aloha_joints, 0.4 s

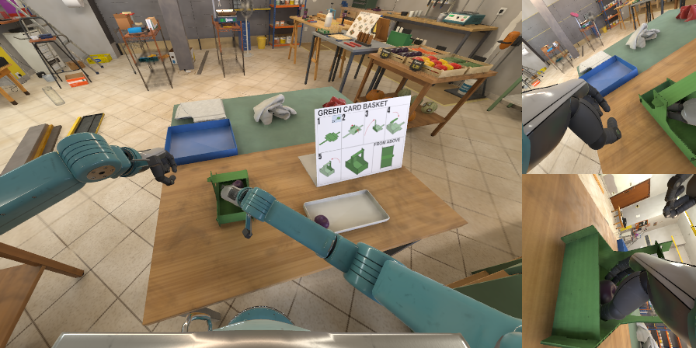R joints 37 3 -60 88 4 -54 -4, 500 89 852, 48 -8 -87, 43 89 16, 54, tips 15 11 125, 21 81 125, 4 80 126. L joints 47 64 -45 125 46 -72 71, 483 259 994, 6 -27 -96, -98 -21 0, 7, tips 17 -31 107, 18 -63 108, 6 -44 75. Torso joints 335. Base. Head 0 48. Camera 137 0 1389, 67 0 -74, 0 -100 0
[0.823, 1.109, -0.780, 2.179, 0.799, -1.254, 1.235, 0.07, 0.017, -0.031, 0.107, 0.018, -0.063, 0.108, 0.006, -0.044, 0.075, 0.654, 0.057, -1.046, 1.539, 0.069, -0.937, -0.070, 0.57, 0.015, 0.011, 0.125, 0.021, 0.081, 0.125, 0.004, 0.080, 0.126, 0.335, 0.000, 0.000, 0.000, 0.001, 0.839]

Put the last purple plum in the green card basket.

[0.823, 1.109, -0.780, 2.179, 0.798, -1.254, 1.236, 0.07, 0.017, -0.031, 0.107, 0.017, -0.062, 0.108, 0.005, -0.044, 0.074, 0.656, 0.076, -1.059, 1.604, 0.069, -0.986, -0.050, 0.57, 0.015, 0.012, 0.125, 0.021, 0.082, 0.125, 0.004, 0.082, 0.125, 0.335, 0.000, 0.000, 0.000, 0.001, 0.837]
